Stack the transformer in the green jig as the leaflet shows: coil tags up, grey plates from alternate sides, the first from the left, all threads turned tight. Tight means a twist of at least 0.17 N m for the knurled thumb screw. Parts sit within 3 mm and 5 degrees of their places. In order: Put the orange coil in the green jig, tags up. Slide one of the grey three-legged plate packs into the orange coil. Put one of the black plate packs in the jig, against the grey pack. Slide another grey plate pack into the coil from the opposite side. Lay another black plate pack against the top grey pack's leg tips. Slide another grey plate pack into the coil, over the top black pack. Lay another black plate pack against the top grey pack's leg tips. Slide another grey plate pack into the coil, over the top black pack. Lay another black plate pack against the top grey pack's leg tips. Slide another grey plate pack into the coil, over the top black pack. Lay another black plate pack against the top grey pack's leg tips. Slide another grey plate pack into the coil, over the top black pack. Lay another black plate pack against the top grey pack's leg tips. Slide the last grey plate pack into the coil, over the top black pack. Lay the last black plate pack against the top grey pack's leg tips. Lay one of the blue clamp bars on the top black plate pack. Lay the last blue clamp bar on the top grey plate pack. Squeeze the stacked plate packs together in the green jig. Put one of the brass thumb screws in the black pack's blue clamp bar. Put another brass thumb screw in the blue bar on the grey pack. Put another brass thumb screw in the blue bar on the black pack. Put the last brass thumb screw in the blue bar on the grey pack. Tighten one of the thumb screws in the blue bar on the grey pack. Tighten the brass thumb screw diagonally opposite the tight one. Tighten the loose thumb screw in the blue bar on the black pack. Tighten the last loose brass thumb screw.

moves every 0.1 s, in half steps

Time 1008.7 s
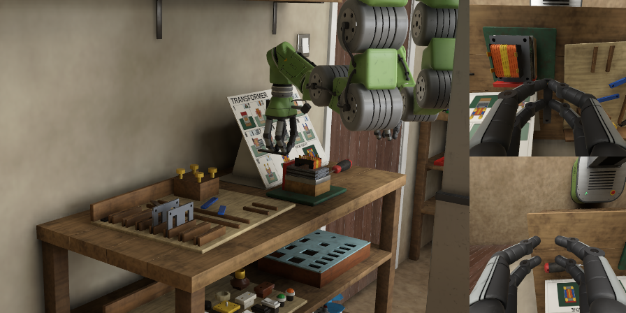C513 R628601777500600500441500420022t519481647i518519646m482519647r482481646e632566705 L540599708501600500440500420001t519507645i518491645m482491645r482510646e562546635

L594460512t500483490i500527484m500526484r500472483
L595460514
L595462514498500496500t500482489i500528483m500527483r500471482
L596466516
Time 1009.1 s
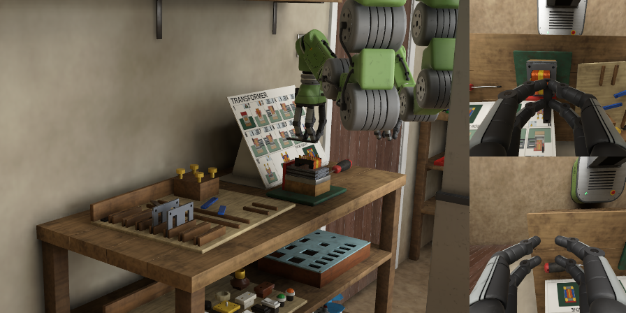C513 R628601777500600500441500420022t519481647i518519646m482519647r482481646e632566705 L560590712501600499440500420001t519507645i518491645m482491645r482510646e569542637

L595480514
L590496514
L573520510499500498500
L548544507
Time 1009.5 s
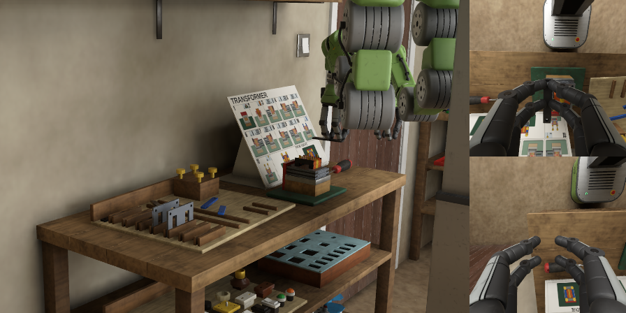C513 R628601777500600500441500420022t519481647i518519646m482519647r482481646e632566705 L578592715502600498440499420001t519507645i518491645m482491645r482510646e575541640

L521560502
L499564498501502497500
L488556495
L486540494
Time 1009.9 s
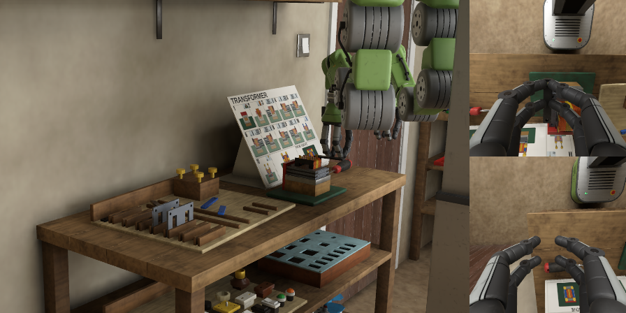C513 R628601777500600500441500420022t519481647i518519646m482519647r482481646e632566705 L578605715503600498439500420001t519507645i518491645m482491645r482510646e575548640

L489522497
hold
hold
hold
hold
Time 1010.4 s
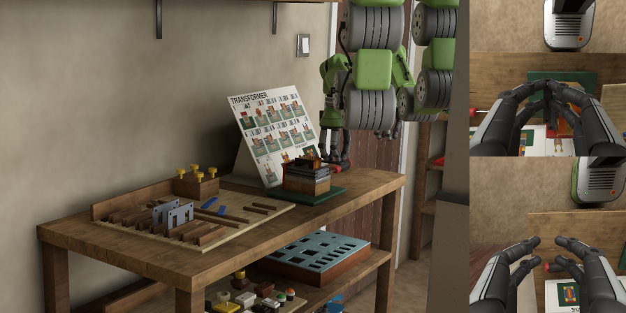C513 R628601777500600500441500420022t519481647i518519646m482519647r482481646e632566705 L577607715503600498439500420001t519507645i518491645m482491645r482510646e575549639

hold
L500500496
L499500494498498501500
L499502494
L499506494499500503500
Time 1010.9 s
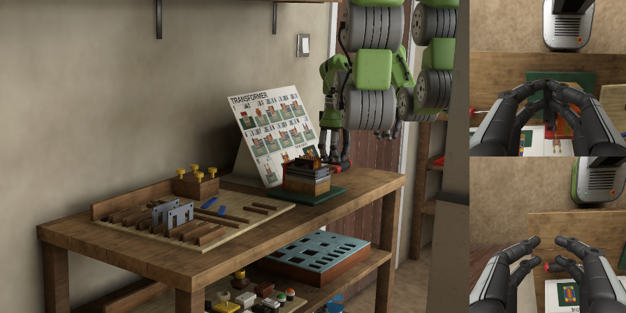C513 R628601777500600500441500420022t519481647i518519646m482519647r482481646e632566705 L577608715502600497440499420001t519507645i518491645m482491645r482510646e575549639

L498508492
L498506492498500501500
L497504495
L499502498
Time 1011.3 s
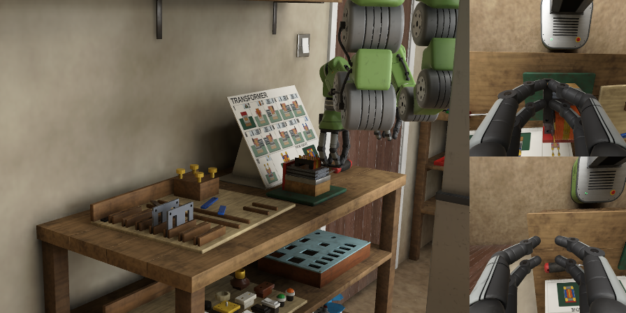C513 R628601777500600500441500420022t519481647i518519646m482519647r482481646e632566705 L576610714502600496440498420001t519507645i518491645m482491645r482510646e575550639

hold
L501500497
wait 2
Lt500482490m500527484r500471483
Lt500488493i500520489m500520489r500479488
Lt500500499i500505497m500505497r500495497
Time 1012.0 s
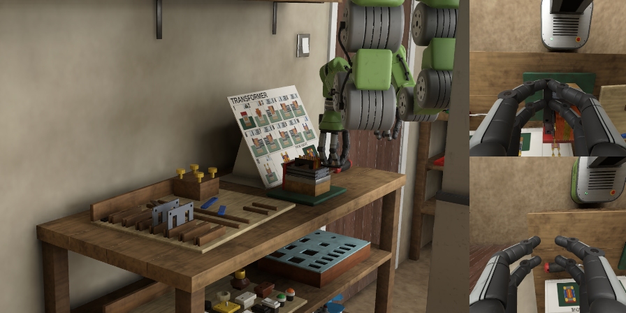C513 R628601777500600500441500420022t519481647i518519646m482519647r482481646e632566705 L576610714502600496440498420001t519507645i518491645m482491645r482510646e575550639

Lt500509501i500493501m500493501r500506500
Lt500510502i500491502m500491502r500508501
Lt500509502i500490502m500490502r500508501
Lt500503501i500496501m500496501r500504501
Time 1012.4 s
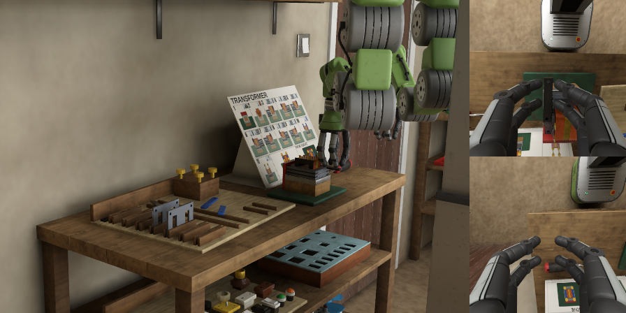C513 R628601777500600500441500420022t519481647i518519646m482519647r482481646e632566705 L576610714502600496440498420019t519518647i518483647m482482647r482517646e575550639

Lm500499500
hold
L502498495
L505498493
L511496490503500501500
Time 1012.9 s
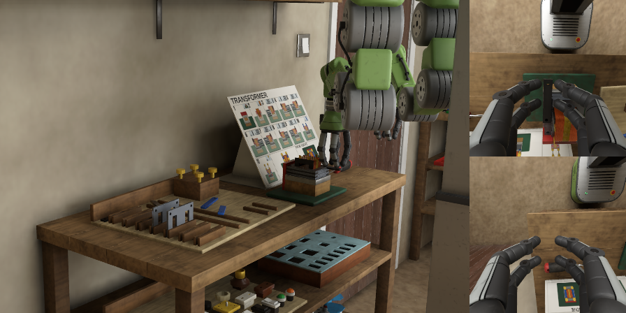C513 R628601777500600500441500420022t519481647i518519646m482519647r482481646e632566705 L577610714502600496440498420019t519518647i518482647m482482647r482518647e575550639

L519494484e507510483
Re501500502 L527496475503500501500e509520478
L534500469504500503500
L535502471
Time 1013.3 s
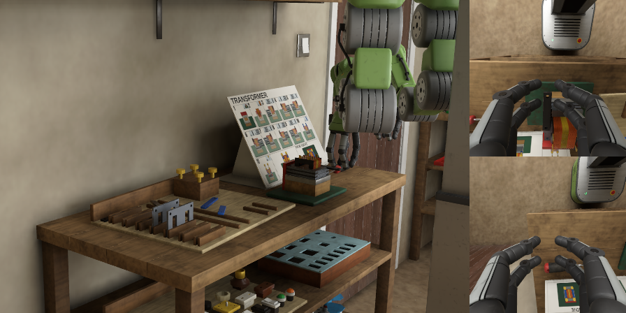C513 R628601777500600500441500420022t519481647i518519646m482519647r482481646e632566705 L583609708500600499440499420019t519518647i518482647m482482647r482518647e577553633

L530506476503500501500
L522508482
L513510486
L507510492
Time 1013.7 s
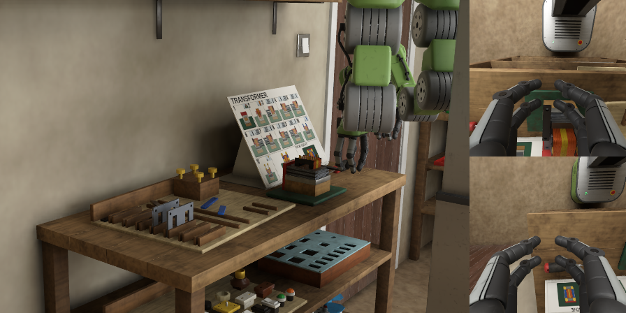C513 R628601777500600500441500420022t519481647i518519646m482519647r482481646e632566705 L587611706500600500440500420019t519518647i518482647m482482647r482518647e578555629

L503508496500500500500
L501504497
hold
hold
hold
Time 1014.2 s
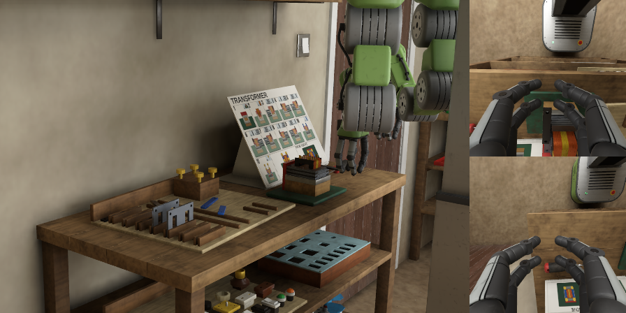C513 R628601777500600500441500420022t519481647i518519646m482519647r482481646e632566705 L588612705500600500440500420019t519518647i518482647m482482647r482518647e578555629

hold
Lt500494500i500506500m500505500r500495500
hold
Lt500494500i500506500m500506500r500494500
Lt500494500i500506500m500506500r500494500
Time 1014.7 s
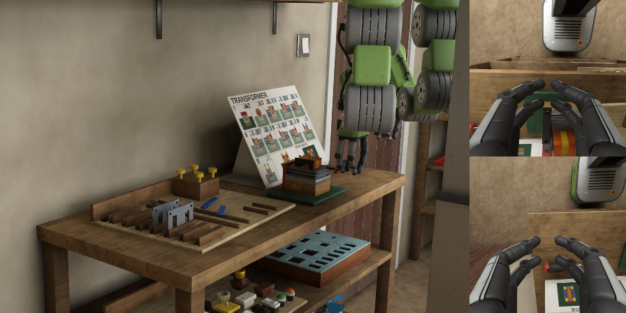C513 R628601777500600500441500420022t519481647i518519646m482519647r482481646e632566705 L588612705500600500440500420007t519511647i518488647m482488647r482512647e578555629

Lt500494500i500506500m500506500r500494500
Lt500494500i500506500m500506500r500494500
L499500498i500505500m500506500r500494500
L497500499t500493497i500510496m500509496r500491496
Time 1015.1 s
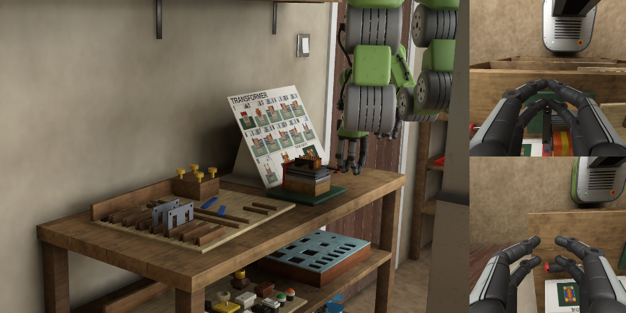C513 R628601777500600500441500420022t519481647i518519646m482519647r482481646e632566705 L587613705500600500440500420000t519506648i518493648m482493647r482507647e578555629

L496498500t500495498i500507497m500505498r500495498e499508503
Re501500502 L492498502t500496498e497512504
L490500503t500496498i500507497m500505498r500495498
L491498505
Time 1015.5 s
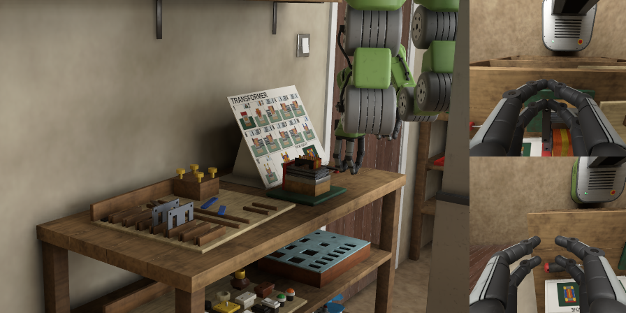C513 R628601777500600500441500420022t519481647i518519646m482519647r482481646e632566705 L586613706500600500440500420000t519505647i518493648m482494647r482506647e578557630

L491498505t500496498
L490500503
L492500502
L493498504
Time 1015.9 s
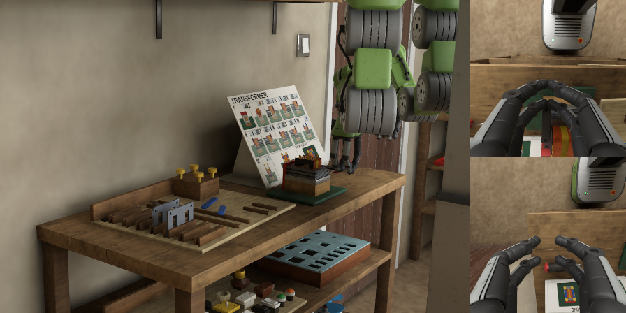C513 R628601777500600500441500420022t519481647i518519646m482519647r482481646e632566705 L584613708500600500440500420000t519506647i518493647m482494647r482506647e577557631

L491498505
L491498505i500506497
L491500505t500497498
L491500505
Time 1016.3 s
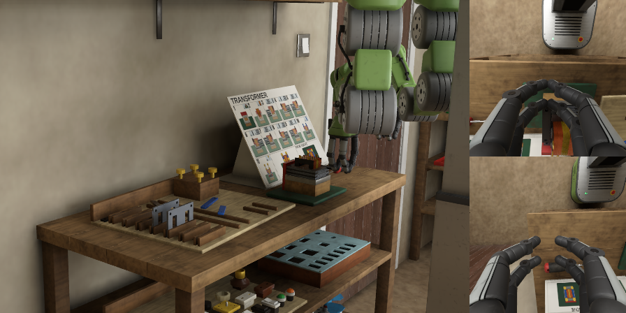C513 R628601777500600500441500420022t519481647i518519646m482519647r482481646e632566705 L581613710500600500440500420000t519506647i518494647m482494647r482506647e577557632

L491498505
L491498505m500505497
L493498504
L493498504
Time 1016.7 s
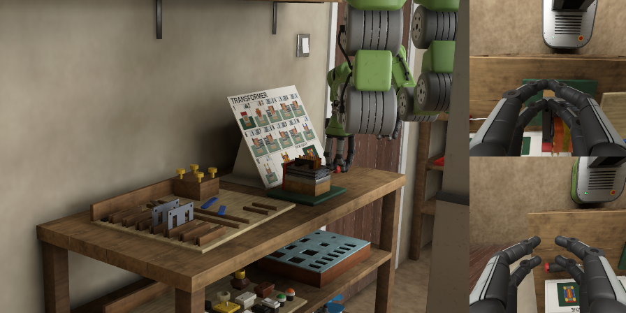C513 R628601777500600500441500420022t519481647i518519646m482519647r482481646e632566705 L580612711500600500440500420000t519506647i518494647m482494646r482506647e576556634

L491498505t500497498i500505498m500505498
L490500503
L492500502
L496498502m500505498
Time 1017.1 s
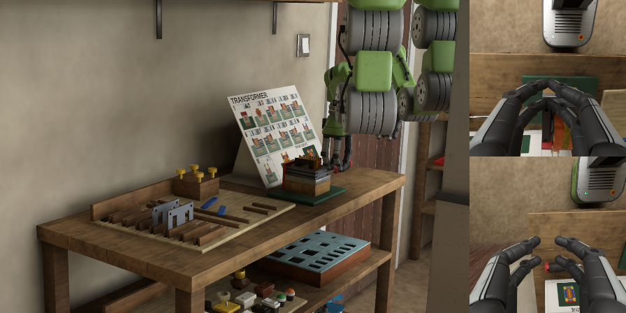C513 R628601777500600500441500420022t519481647i518519646m482519647r482481646e632566705 L578613712500600500440500420000t519506646i518494647m482494646r482506647e576556635

hold
Lr500496498
Li500504498
hold
Lr500496498
Lm500504498
Lt500498499
Li500504498
R496496497t500504500i500497500m500496500r500503500 L500498496e499490498
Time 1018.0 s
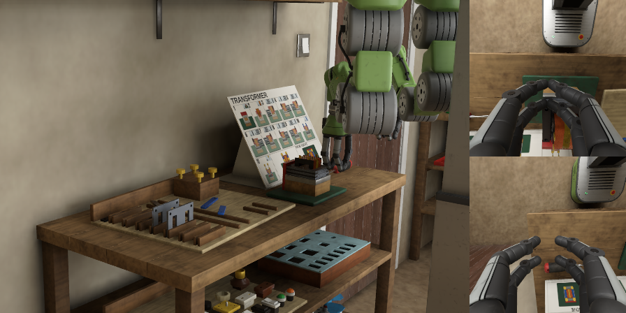C513 R628601777500600500441500420022t519481647i518519646m482519647r482481646e632566705 L578612712500600500440500420000t519507646i518494647m482493646r482506646e576556635

R487492502500504500500i500496500r500504500 L504494494r500497498e500488496
R473486505500508500500t500502499i500498499m500498499r500502499e493478504 L507490487e503498492
R452484502500514500500t500508497i500490497m500489496r500510497 L508486476e502508481
R431480497500518500500t499500500i500499500m500499500r500501500e490488503 L500480462e498512470
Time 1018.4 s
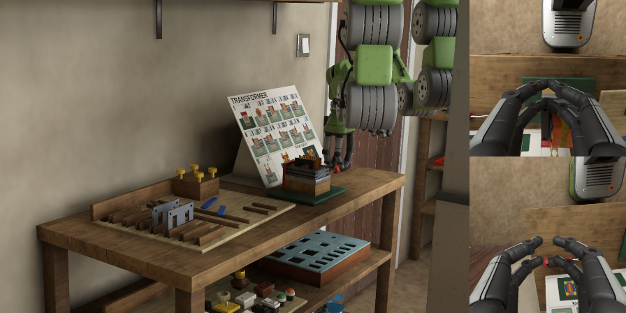C513 R622599778500600500436500423012t519487646i518514645m482514645r482485645e630562706 L579610710500600500440500420000t519507646i518494646m482494646r482506646e576555633

R412480491502522499500t500498501 L481480449e492518459
R400482484500522500500i500503502r500497502 L459482442499498498500e488522455
R396486472501522502500 L434484442e483522457
R398492463501522502500 L414488445e480522465
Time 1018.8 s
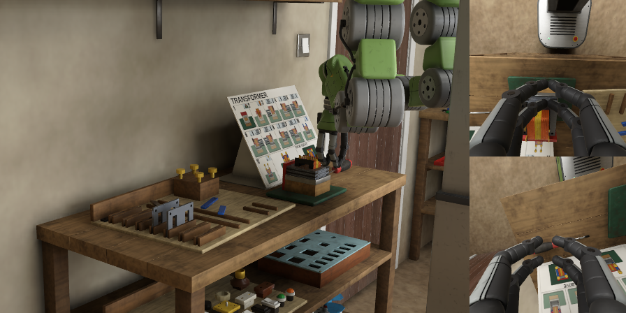C513 R601596775501600501424501435014t519485647i518515647m482515646r482485646e624558706 L570607699501600501441501419000t519507646i518494646m482494646r482507646e573560623

R401496456501522502500 L404488457
R404496453499520503500 L397488465
R407496446498518501500 L396490468
R410496438500518500500e475502486 L395492466e487496497
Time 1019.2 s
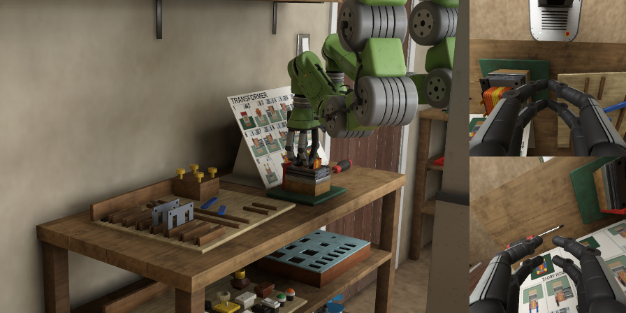C513 R579595765501600500415501448014t519485647i518515647m482515646r482485647e618555702 L548604691501600500441501419000t519507646i518494646m482494646r482507646e569562619

R413498432501518502500 L397490461t500498498e475502499
R418498428499518503500 L400490455
R422498423499518503500 L403490451
R427498418498518501500 L406492445
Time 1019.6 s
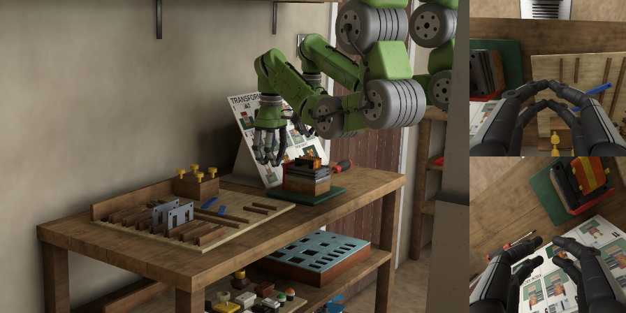C513 R560595749501600501408501461014t519485647i518515647m482515646r482485647e613555698 L526603681501600500441501419000t519507645i518494646m482494646r482507646e563562618

R434498415498518501500 L410492438
R439498412499520503500 L413492436
R444500408499520503500 L418492432
R446500404498520501500 L421492426
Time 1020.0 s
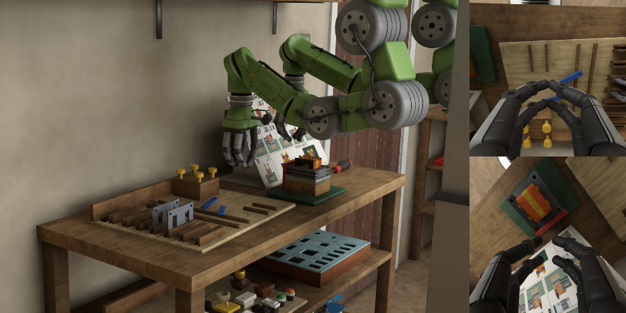C513 R546595730500600501403500475014t519485647i518515647m482515646r482485647e610553692 L507601668501600500441501419000t519507645i518494646m482494646r482507646e558561615

R452500403498520501500 L428494418
R456500401498520501500 L434494415
R461500398498522501500 L436494411
R466500398498524501500 L443494410
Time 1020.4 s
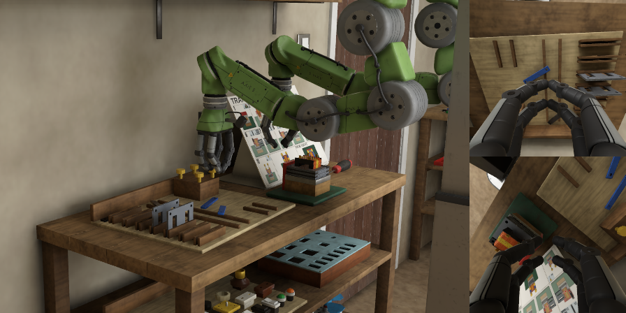C513 R535595708500600501400501491014t519485647i518515647m482515646r482485647e607553686 L491600649501600501441501419000t519507645i518494646m482494646r482507646e554561611

R466502398498526501500 L448492408
R461504398498526501500 L453492405
R456504401498526501500 L461494401
R450504407498528501500 L466494398e489492474
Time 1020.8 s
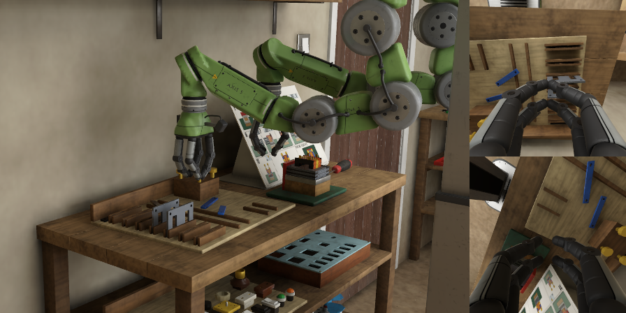C513 R526596685501600501401501511014t519485647i518515647m482515646r482485647e601550681 L480599628501600501441501419000t519507645i518494646m482494646r482507646e550561606

R443504410499528503500 L474494397e489492474
R436504414499526503500 L479494394m500503498
R432506420498526501500 L488496394
R427506423499526503500 L494496393498498501500
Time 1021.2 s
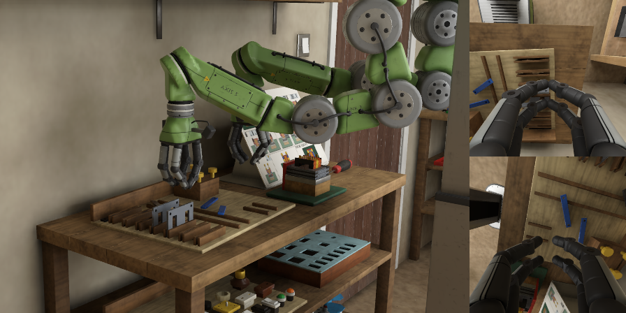C513 R512598666502600501405501532014t519485647i518515647m482515646r482485647e587545674 L475598604501600501441501419000t519507645i518494646m482493646r482506646e548560600

R426512426499526503500 L502500395
R429514431499524503500 L510502401e502498474
R438516440500520504500 L517508415e507496478
R451516453498516505500 L518510435e507502483
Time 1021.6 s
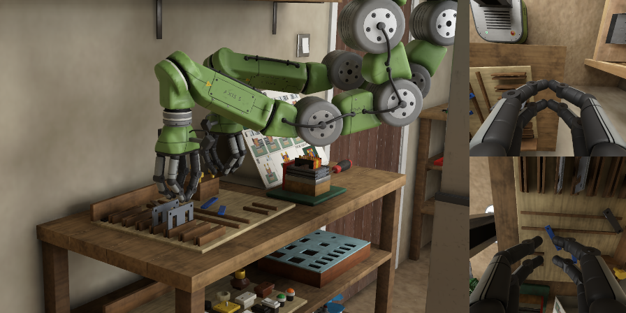C513 R496602650502600501412501548014t519485647i518515647m482515646r482485647e571539666 L476599582501600501441501419000t519507645i518494646m482493646r482506646e548560594

R467514470498512505500 L516510456
R481508485500508504500 L512508476
R492504497499504503500 L509504491
hold
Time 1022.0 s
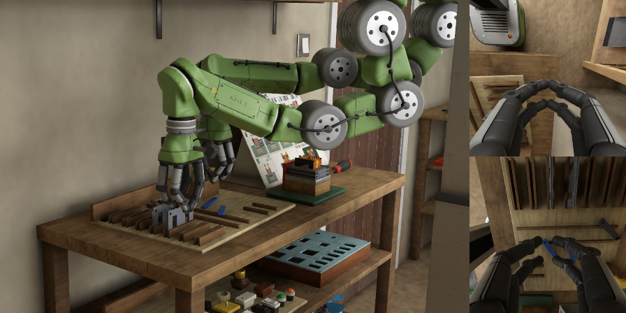C513 R491604645501600501416500554014t519485647i518515647m482515646r482485647e566538663 L478602575500600500441501419000t519507645i518494646m482493646r482506646e550562593

hold
hold
R503498501
hold
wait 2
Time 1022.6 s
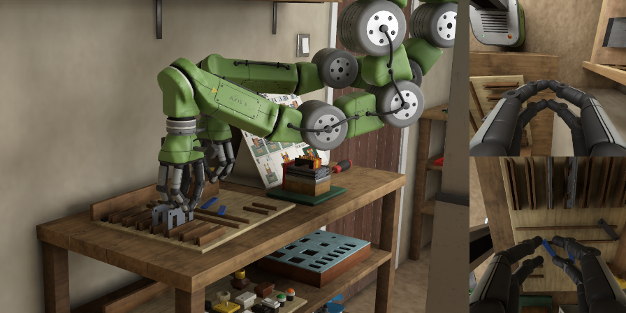C513 R491604645500600500416500554014t519485647i518515647m482515646r482485647e566538663 L478602575500600500441500419000t519507645i518494646m482493646r482506646e550562593

hold
L504496503
hold
L505498502
hold
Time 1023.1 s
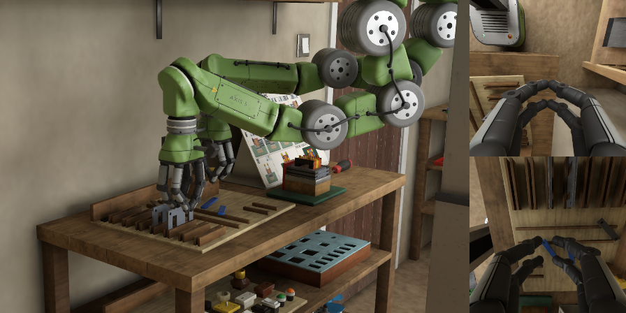C513 R491604645500600500416500554014t519485647i518515647m482515646r482485647e566538663 L478601576500600500441500419000t519507645i518494646m482493646r482506646e550562593

hold
hold
B500505500
B499515500
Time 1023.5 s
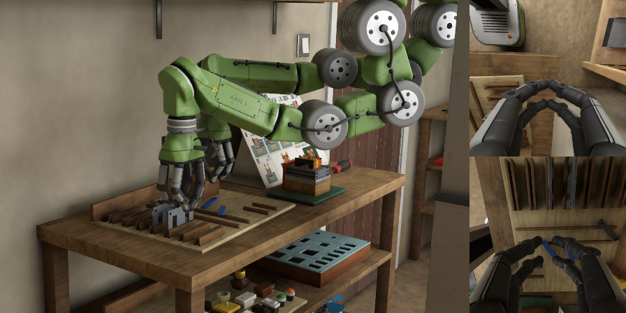C513 R490604645500600500416500554014t519485647i518515647m482515646r482485647e566538662 L478601575500600500441500419000t519507645i518494646m482493646r482506646e550562592

B499527499
B499536499
B498542500
L496504493 B498543500
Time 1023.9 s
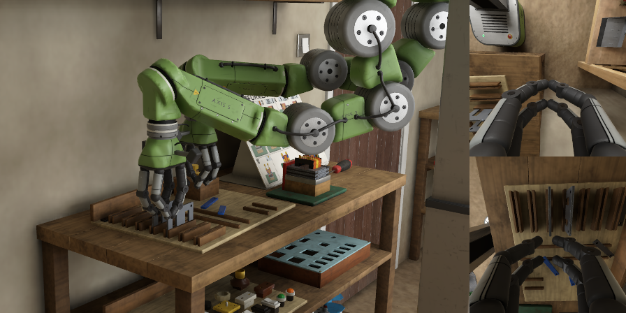C513 R481604630500600500416500554014t519485647i518515647m482515646r482485647e557538650 L468602561500600500441500419000t519507645i518494646m482493646r482506646e541562580

B498540499
B499532499
B499521500
B500508500
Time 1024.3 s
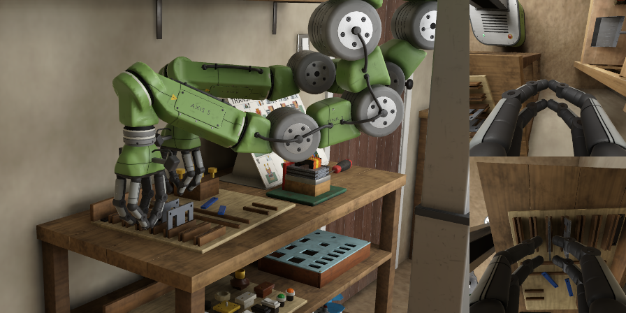C513 R473604620500600501416500554014t519485647i518515647m482515646r482485647e550538639 L461602550501600500441501419000t519507645i518494646m482493646r482506646e534561569

hold
hold
hold
R501500493
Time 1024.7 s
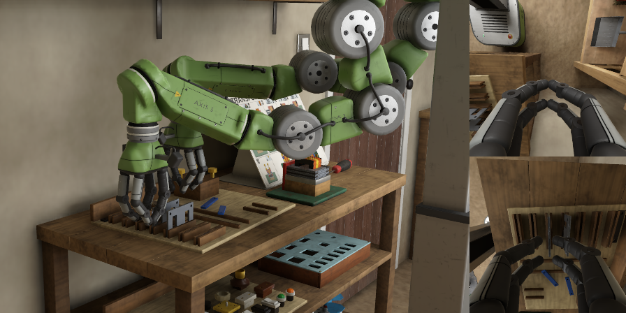C513 R475604622500600500416500554014t519485647i518515647m482515646r482485647e550538639 L462601553500600500441500419000t519507645i518494646m482493646r482506646e533562569

hold
hold
hold
hold
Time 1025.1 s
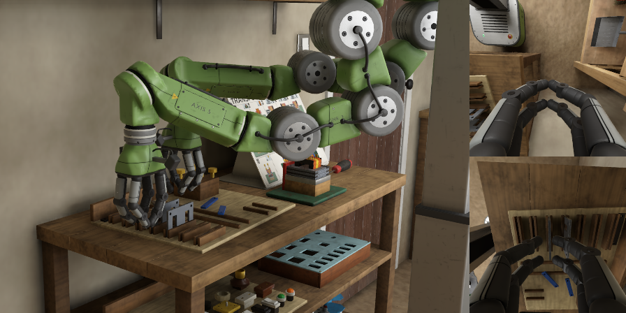C513 R474604620500600500416500554014t519485647i518515647m482515646r482485647e549538638 L461602551501600500441500419000t519507645i518494646m482493646r482506646e533562569

R505500504
R504504503e496508500
R501508502e496516502 Le497500499
R500512504
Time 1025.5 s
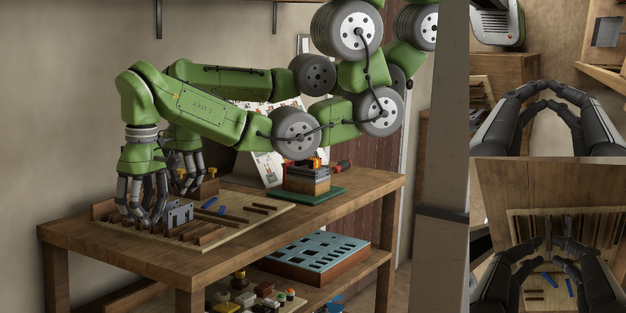C513 R474606621500600500416500554014t519485647i518515647m482515646r482485647e549540638 L461601552500600500441500419000t519507645i518494646m482493646r482506646e533562569

R501514506
R503514505
R503510505
R502504504
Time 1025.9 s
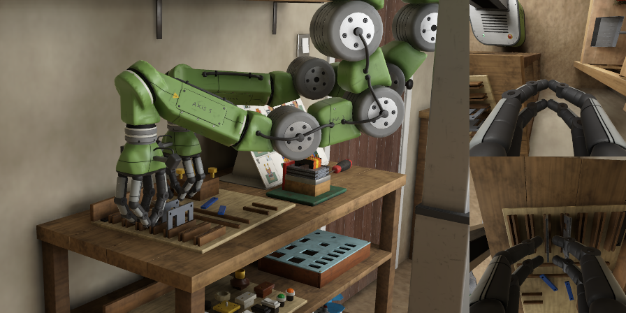C513 R473609622500600500416500554014t519485647i518515647m482515646r482485647e549542639 L461601552500600500441500419000t519507645i518494646m482493646r482506646e533561569

R503502501
hold
hold
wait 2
R504500500
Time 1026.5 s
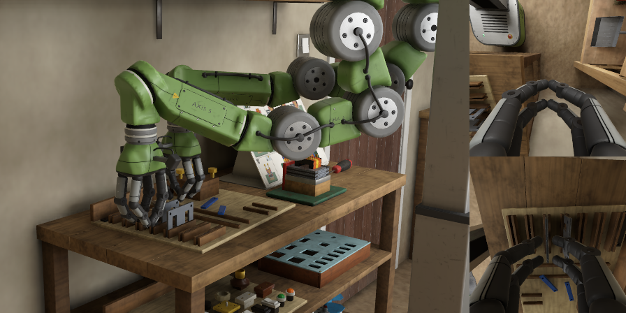C513 R473609622500600500416500554014t519485647i518515647m482515646r482485647e549542639 L461601552500600500441500419000t519507645i518494646m482493646r482506646e533561569

R504504500498500501500
R506510499
R505516497
R505520497
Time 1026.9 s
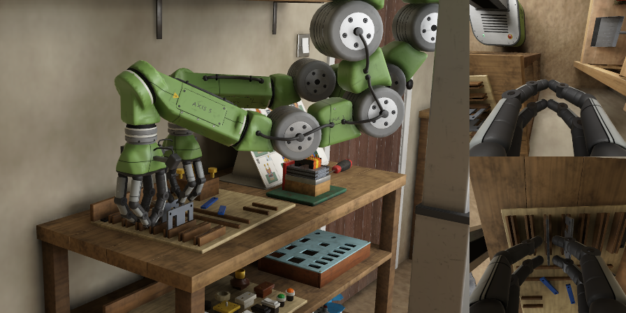C513 R474612622500600500416500554014t519485647i518515647m482515646r482485647e549543639 L461601552500600500441500419000t519507645i518494646m482493646r482506646e533561569

R504522500
R504522500
R503518501
R503510501
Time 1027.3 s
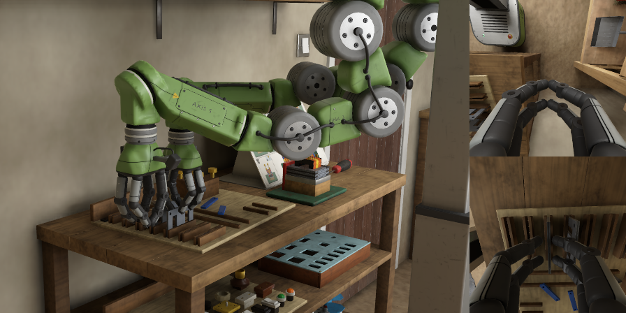C513 R474616622500600500416500554014t519485647i518515647m482515646r482485647e549545639 L461601552500600500441500419000t519507645i518494646m482493646r482506646e533562569

R503506501
hold
hold
hold
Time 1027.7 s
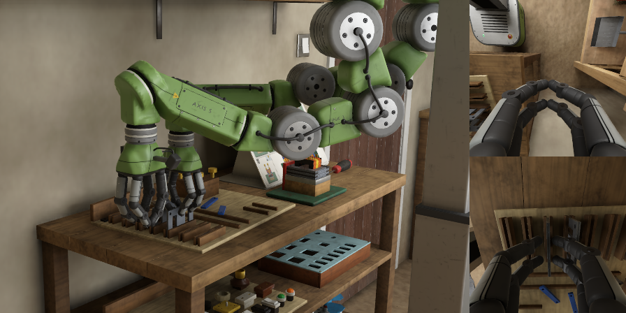C513 R474618622500600499416500554014t519485647i518515647m482515646r482485647e549546639 L461601552500600500441500419000t519507645i518494646m482493646r482506646e533561569

hold
Rt500505500i500495500m500496500r500505500
hold
Rt500505500i500494500m500495500r500505500
Rt500505500i500494500m500495500r500505500
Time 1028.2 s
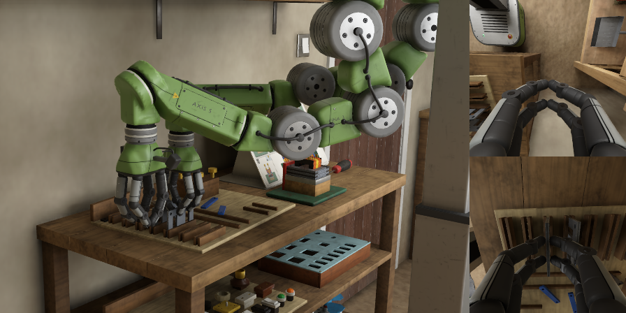C513 R474618622500600499416500554004t519490647i518510647m482511646r482490647e549546639 L461601552500600500441500419000t519507645i518494646m482493646r482506646e533561569

Rt500505500i500494500m500495500r500505500
Rt500500499i500499499m500499500r500506500
Rt500512494i500481490m500483492r500517491
Rt500524486i500465477m500467479r500532478
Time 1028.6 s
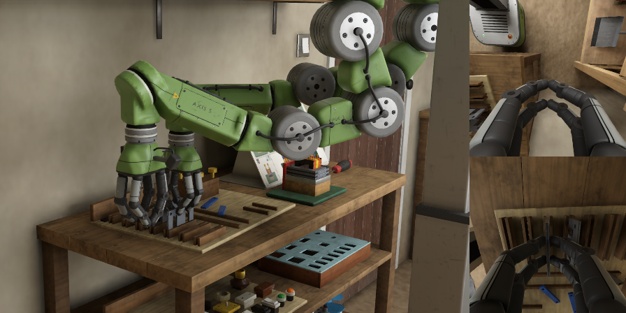C513 R474618622500600500416500554000t519493646i518508647m482509646r482493647e549546639 L461601552500600500441500419000t519507645i518494646m482493646r482506646e533562569

Rt500531479i500456465m500457467r500542466
Rr500540468
Rt500529480i500457466m500459468
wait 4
R504496500
hold
